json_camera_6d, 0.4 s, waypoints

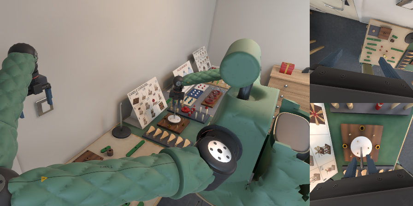R 162 22 1718, -5 86 50, 96 18 -21, 28. L -462 19 857, -6 86 50, 52 -40 76, 110. Base. Camera 1051, 6 -86 -50
{"right": {"position": [0.162, 0.022, 1.718], "rotation": [0.272, -0.474, 0.837, 0.961, 0.181, -0.210], "gripper": 0.028}, "left": {"position": [-0.462, 0.019, 0.857], "rotation": [-0.854, -0.304, 0.421, 0.516, -0.403, 0.756], "gripper": 0.110}, "base": [0.000, 0.000, 0.000]}

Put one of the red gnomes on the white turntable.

{"right": {"position": [0.165, -0.009, 1.700], "rotation": [0.257, -0.478, 0.840, 0.965, 0.175, -0.196], "gripper": 0.028}, "left": {"position": [-0.462, 0.019, 0.857], "rotation": [-0.854, -0.305, 0.421, 0.516, -0.403, 0.756], "gripper": 0.110}, "base": [0.000, 0.001, 0.000]}
